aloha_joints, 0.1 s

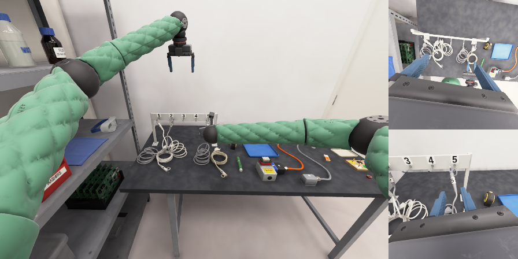R joints 95 25 -106 100 17 -64 -95, 949 47 220, 94 12 -33, 19 -96 19, 36. L joints 109 24 -82 55 89 -103 31, 1010 212 536, 20 0 -98, 0 -100 0, 110. Torso joints 631. Camera 157 15 620, 88 13 -46, 15 -99 0
[1.905, 0.425, -1.426, 0.965, 1.550, -1.799, 0.545, 1.00, 1.661, 0.430, -1.842, 1.745, 0.289, -1.122, -1.654, 0.32, 0.631]

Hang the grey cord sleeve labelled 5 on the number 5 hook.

[1.904, 0.424, -1.426, 0.963, 1.549, -1.798, 0.544, 1.00, 1.680, 0.450, -1.834, 1.802, 0.307, -1.161, -1.659, 0.32, 0.631]
